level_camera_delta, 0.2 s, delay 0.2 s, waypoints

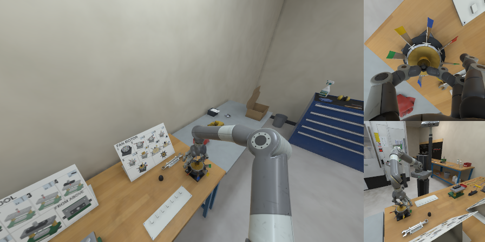R 113 752 611, 0 100 0, -99 0 -11, 11, tips 0 -20 158, 30 94 176, 0 15 160, -30 95 176. Base. Camera 870, 0 54 84, 100 0 0

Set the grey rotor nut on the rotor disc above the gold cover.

R500502500500510500489t500507497i500501500m500490495r500500500 B500500500
